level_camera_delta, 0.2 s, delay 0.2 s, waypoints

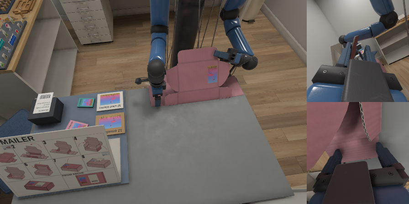R -1 746 470, 0 100 0, 12 0 -99, 94. L 291 586 622, -95 -32 1, -22 65 73, 36. Base. Camera 761, -2 86 50, 100 2 0

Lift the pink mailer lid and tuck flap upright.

R500508500500500500501 L521427320587514504499 B501500500
